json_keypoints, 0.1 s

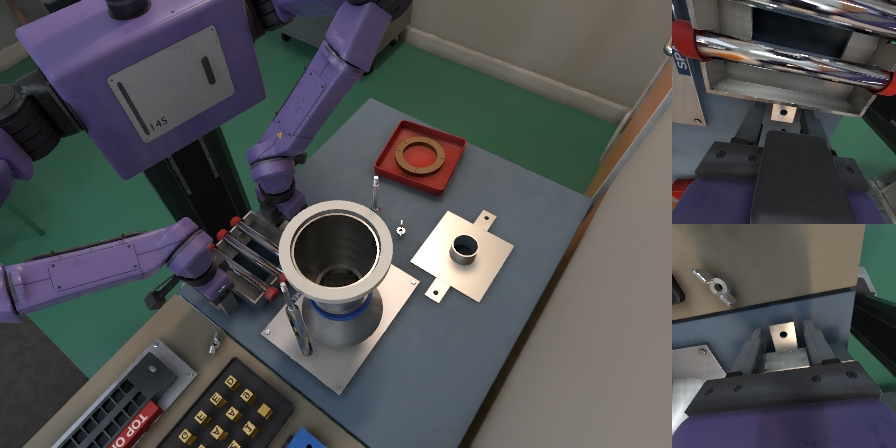R 353 -154 17, 0 0 -100, -98 -22 0, 53. L 307 54 16, 0 0 -100, -98 -22 0, 52. Base. Camera 805 -171 823, -45 31 -84, 65 76 -6
{"right": {"points": [353.7, -154.3, 136.6, 388.8, -146.0, 16.5, 318.0, -162.1, 16.6]}, "left": {"points": [307.6, 53.5, 136.3, 272.4, 45.9, 16.4, 342.2, 61.8, 16.2]}, "base": [0.0, 0.0, 0.000]}

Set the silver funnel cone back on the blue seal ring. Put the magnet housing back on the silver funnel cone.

{"right": {"points": [353.2, -154.5, 133.7, 388.4, -146.1, 13.7, 317.6, -162.2, 13.7]}, "left": {"points": [307.8, 53.6, 133.4, 272.7, 45.9, 13.4, 342.5, 61.8, 13.3]}, "base": [0.1, 0.0, 0.000]}
